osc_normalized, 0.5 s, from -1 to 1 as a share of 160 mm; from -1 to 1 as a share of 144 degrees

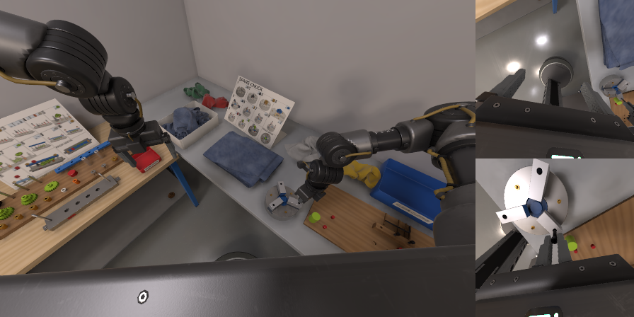R 365 -284 143, 0 0 -100, 51 -86 0, 12. L 431 238 369, 0 0 -100, 22 -97 0, 110. Base. Camera 124 -4 760, 60 -3 -80, -6 -100 0

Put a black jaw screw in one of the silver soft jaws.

[0.003, -0.001, -0.066, 0.000, 0.000, 0.000, 1.00, 0.000, 0.000, 0.000, 0.000, 0.000, 0.000, -1.00, 0.000, 0.000, 0.000]
